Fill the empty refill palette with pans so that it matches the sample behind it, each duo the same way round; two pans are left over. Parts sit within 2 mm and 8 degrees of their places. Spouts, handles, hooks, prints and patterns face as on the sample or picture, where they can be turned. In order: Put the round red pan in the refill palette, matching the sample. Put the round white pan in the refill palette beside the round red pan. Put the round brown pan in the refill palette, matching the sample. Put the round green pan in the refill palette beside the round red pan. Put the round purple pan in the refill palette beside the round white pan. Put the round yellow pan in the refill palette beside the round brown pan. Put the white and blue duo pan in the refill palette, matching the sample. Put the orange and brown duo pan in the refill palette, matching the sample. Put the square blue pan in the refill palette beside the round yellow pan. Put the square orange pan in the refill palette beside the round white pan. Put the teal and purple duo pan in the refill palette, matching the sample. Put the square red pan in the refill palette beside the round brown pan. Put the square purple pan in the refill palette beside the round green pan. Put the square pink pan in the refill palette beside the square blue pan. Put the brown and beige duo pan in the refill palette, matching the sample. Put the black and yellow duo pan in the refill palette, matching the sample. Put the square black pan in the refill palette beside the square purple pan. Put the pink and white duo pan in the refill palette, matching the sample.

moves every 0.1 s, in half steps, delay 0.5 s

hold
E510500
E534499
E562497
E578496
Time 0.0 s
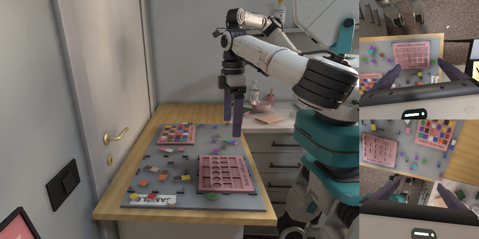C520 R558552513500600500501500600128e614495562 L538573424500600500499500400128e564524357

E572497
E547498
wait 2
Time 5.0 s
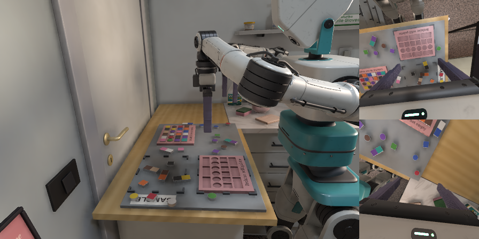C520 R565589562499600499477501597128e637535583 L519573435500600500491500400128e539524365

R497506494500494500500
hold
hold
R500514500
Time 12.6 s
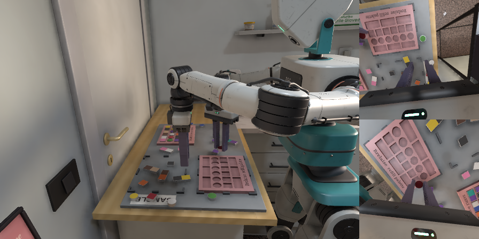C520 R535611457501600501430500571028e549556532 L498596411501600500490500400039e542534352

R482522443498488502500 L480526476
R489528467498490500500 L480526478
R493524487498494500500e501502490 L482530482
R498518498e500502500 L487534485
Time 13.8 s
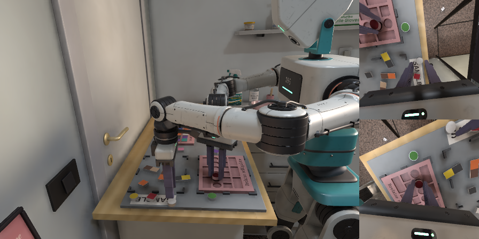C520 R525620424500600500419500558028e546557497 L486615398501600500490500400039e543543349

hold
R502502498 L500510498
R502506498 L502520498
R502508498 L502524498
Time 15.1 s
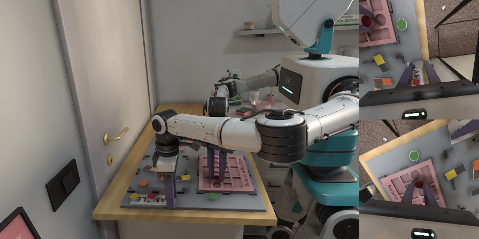C520 R526622424500600500419500558028e546558496 L487623398500600500490500400039e543548349

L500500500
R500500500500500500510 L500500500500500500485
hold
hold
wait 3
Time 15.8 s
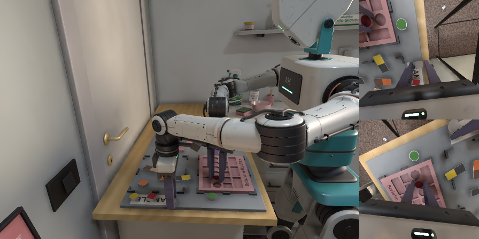C520 R526622424500600500419500559028e546558496 L486623398500600500490500400039e543548349

L500500500500500500495
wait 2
R500490502
R503476508
R509466529
R515462553 L500498500
R519466574 L502486502
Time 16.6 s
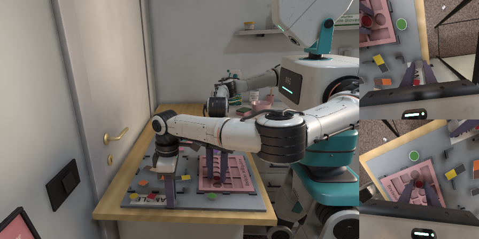C520 R526622424500600500419500559038e546558496 L487623398500600500490500400028e543548349

R525474590 L507472505
R530480598 L520460518500492500500
R530488600e513494595 L537456533500480500500
R530492600 L557462551500464500500
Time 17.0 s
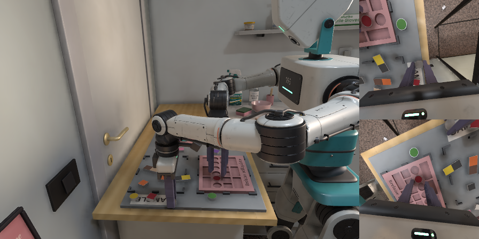C520 R528615430500600500419500558038e545556503 L487623398500600500490500400028e543548349

R528496600 L570472563500450500500
R528500600 L579482569502442498500
R528504600 L579490571502438498500
R527508592 L579498571502436498500e486490525
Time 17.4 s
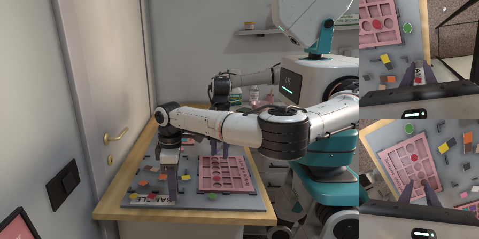C520 R533611448499600499419500559038e546556519 L490617401500600500495500400028e543545348

R524512582 L577504569500438498500
R518518559 L572510563500442498500
R509524535 L564518556502448500500
R504524516 L542526538502462500500
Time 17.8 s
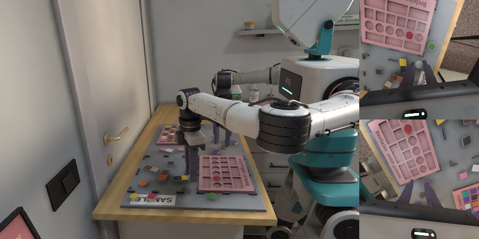C520 R540610473499600499419500559038e555556546 L508611416499600500539500408028e543542350

R502520504 L524530522502476498500
R500514500 L509524509
R498508500 L502518502
R500504500 L500510500
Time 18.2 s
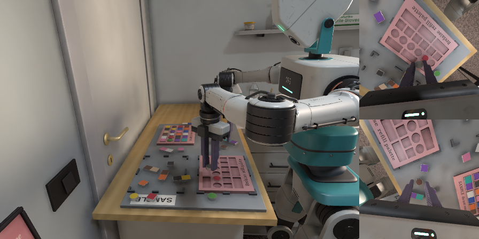C520 R543613486500600500419500559038e563557557 L522612429499600499571500430028e540541355

L500504500
L500502500
hold
hold
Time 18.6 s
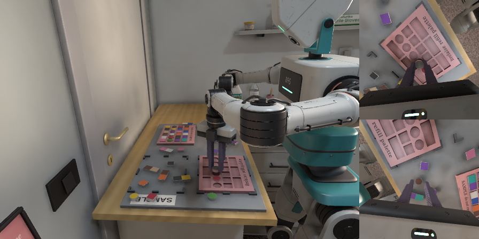C520 R544617487500600500419500558038e565559559 L527618433500600500581500441028e538545359

hold
hold
R500510498 L500504498
R500520496 L500506496
R500524498 L500508496
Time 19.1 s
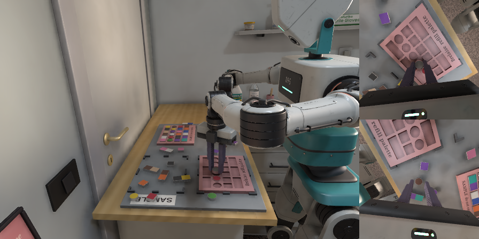C520 R544618487500600500419500559038e565559559 L527619433500600500581500441028e538545359

R500522500 L500510498
R500516500 L502510500
R500508500 L500510500
R500504500 L500506500
R500502500
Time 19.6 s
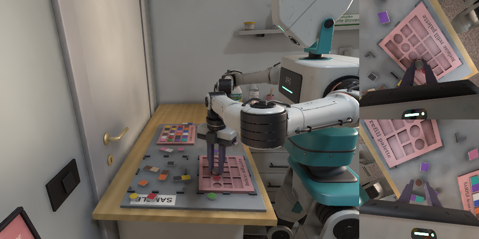C520 R544620487500600500419500558038e565560558 L526620433500600500581500441028e538545359

hold
hold
R500500500500500500486 L500502500500498500510
hold
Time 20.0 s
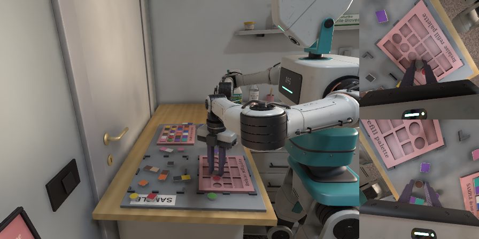C520 R544623487500600500419500558038e565562558 L527622433500600500581500441028e538546359

hold
hold
hold
hold
hold
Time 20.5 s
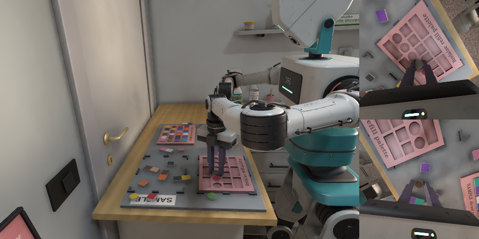C520 R544623487500600500419500559038e565562558 L527622433500600500581500442028e538546359

hold
R500500500500500500495
hold
hold
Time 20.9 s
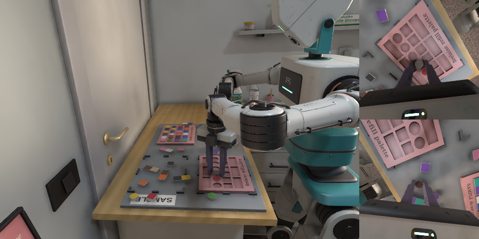C520 R544623487500600500419500559028e565562558 L527622433500600500581500442037e538546359

R500486498 L500488498
R497470492 L499474492
R488460479 L494464477500492502500
R478460464 L490464457500480500500
R475470450 L485472445500472500500
R471480447 L484482441500470500500
R469488445 L484490439500470500500e528492455
R468494443 L484494437500468500500e532490453
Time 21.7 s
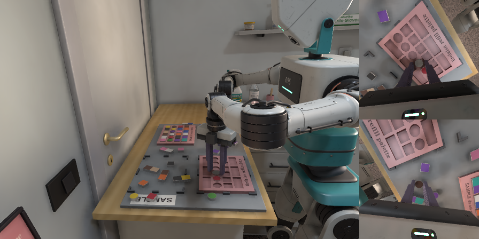C520 R543619486500600500419500559028e563560556 L526618432500600500582500442038e539544356

R468502441 L484498437500468500500
R470506445 L484502441500470498500
R476514458 L487508451498474498500
R483524471 L490516463498480500500
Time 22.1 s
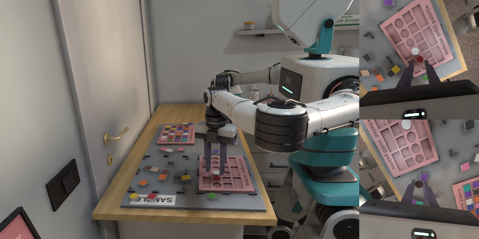C520 R537613475501600500419500559028e555558545 L523613419499600501592501461038e545542346

R493526487 L494520480
R498520496 L497520494500498500500
R500514500 L500514500
R500508500 L500508500
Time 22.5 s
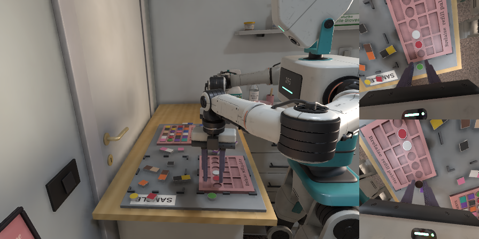C520 R531613464501600500419500559028e550558535 L520612408500600501598500481038e550542338

R500504500
hold
hold
hold
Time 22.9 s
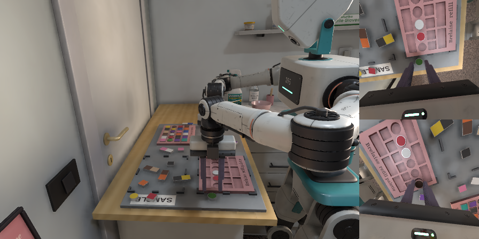C520 R529619460500600500419500559028e549560532 L519617402500600500599500490038e553544336

R502502498 L500510500
R502506498e498494496 L500520498
R502510498 L500524498
R500508498 L500522498
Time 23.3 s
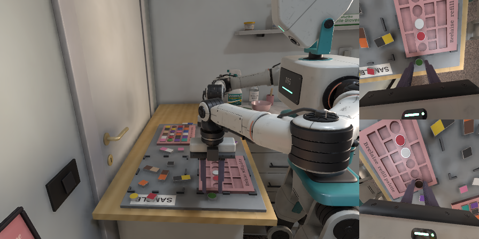C520 R529619460500600500419500559028e549561532 L519617402500600500599500490038e553544336

R500510500 L500516500
R500510500 L500510500
hold
L500502500
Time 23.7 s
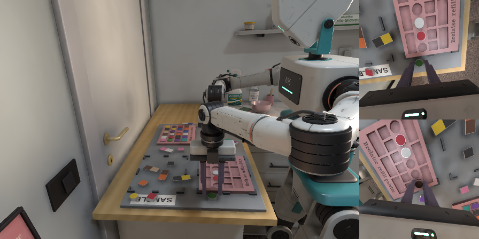C520 R529621459500600500419500558028e549560531 L519621402500600500599500490038e553545336

hold
hold
R500504500500500500510 L500500500500500500486
hold
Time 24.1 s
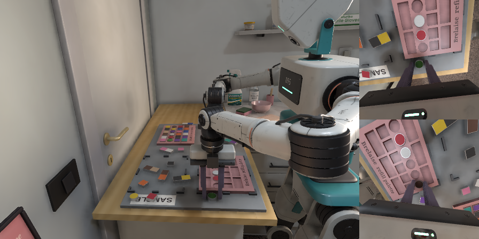C520 R529622459500600500419500558028e549561531 L519623402500600500599500490038e553546336

hold
hold
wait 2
L500500500500500500495
hold
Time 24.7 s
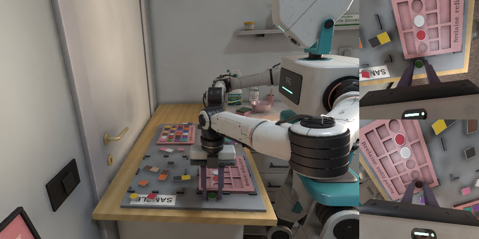C520 R529622459500600500419500559035e549561532 L519623402500600500599500490028e553546336

hold
R504490502 L500488500
R505474508 L500476500
R505462528 L502472504
R507460552 L505474510
R511468567 L508476515
R511478573 L508480517
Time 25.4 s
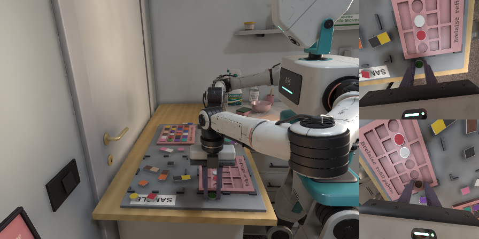C520 R529622460500600500419500559038e550561532 L519623402500600500599500490028e553546336

R511486575 L510486521
R510492577 L512490523
R512496579 L510492523
R512498577 L510494525
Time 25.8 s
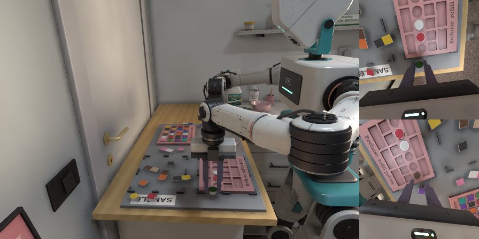C520 R531614467500600500419500558038e551558537 L519617403500600500599500490028e553544336

R512502577 L512500525
R511508573e551492551 L512504525e488494517
R510514557 L510510521
R506520538 L508516515
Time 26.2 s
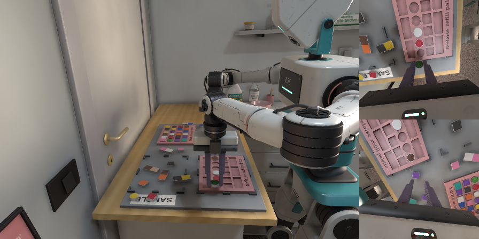C520 R533611485500600500419500559038e559556552 L522614408500600500599500490028e550543338

R502522518 L505522508
R500520504 L500520502
R500514500 L498514500
R500508500 L500508498
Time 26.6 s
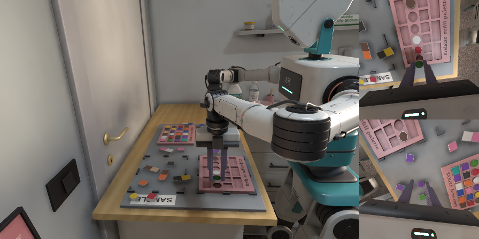C520 R535612501500600499419500559038e571556565 L524614414500600500599500490028e548542342

L500504498
L500502500
hold
hold
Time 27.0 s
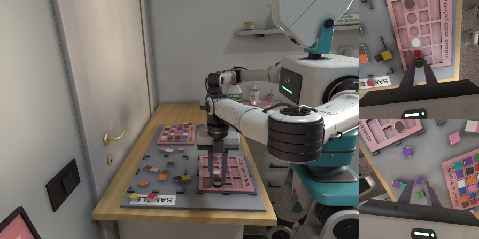C520 R536617504500600500419500558038e575557568 L525618415500600500599500490028e546544343

R498510498 L500502500
R498522496 L500506500
R500524498 L500508500
R500522500 L500508500
R500516502 L500510500
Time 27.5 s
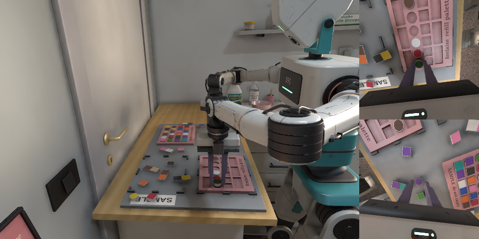C520 R536617504500600500419500558038e575557568 L525619415500600500599500490028e546545343

R500510500 L500510500
L500506500
hold
R500500500
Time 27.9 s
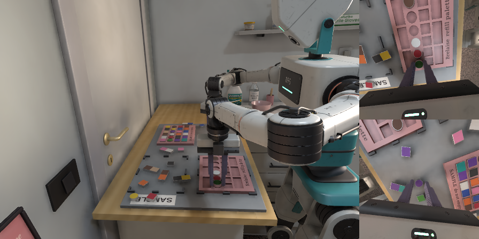C520 R536621504500600500419500558038e575559568 L525620415500600500599500490028e546545343

hold
R500500500500500500486 L500504500500498500510
hold
L500504500500500500500
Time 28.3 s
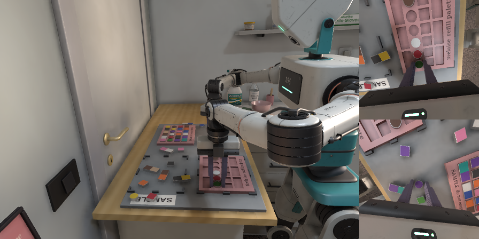C520 R536623504500600500419500558038e575560568 L525622415500600500599500490028e546546344

hold
hold
R500500500500500500495
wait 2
R500486498 L500488500
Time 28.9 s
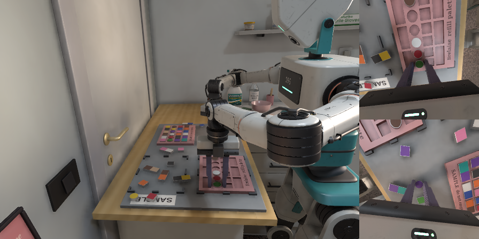C520 R536623504500600500419500558028e575560568 L525622415500600500599500490037e546546344

R499470492 L494474499
R497460472 L472462497504492500500
R493458452 L447460495510486499500
R490464435 L427468493512484501500
R489474425 L417476492512482501500
R490484421 L413482490510482501500
R490488421e449488435 L411488491510482501500
